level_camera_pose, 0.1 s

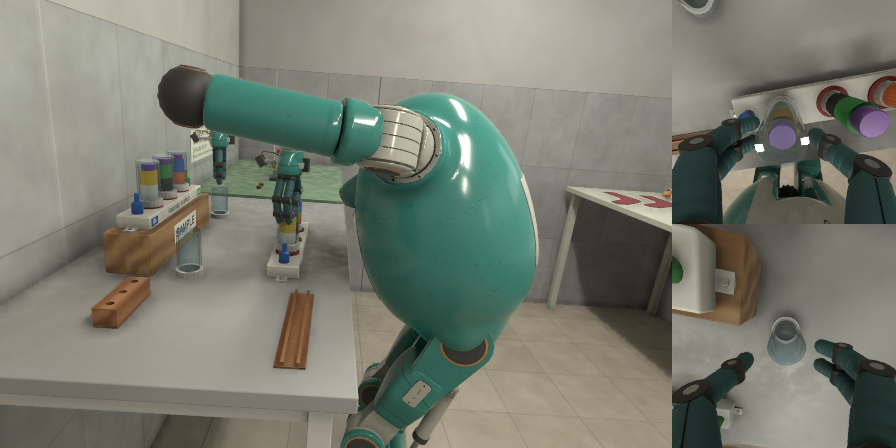R -346 255 1324, 0 100 0, -24 0 97, 66, tips 0 -42 146, 12 41 147, -12 41 147. L -91 261 964, 0 100 0, 22 0 97, 53, tips 0 35 145, 12 -34 146, -12 -35 146. Base. Camera 386, 2 28 96, 100 -7 0
R414564581500600500476500597066t500500500i500500500m500500500 L477565491500600500522500597053t500500500i500500500m500500500 B500500500

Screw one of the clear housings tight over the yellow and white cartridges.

R414564581500600500476500597067i500501500 L477565491500600500477500597053
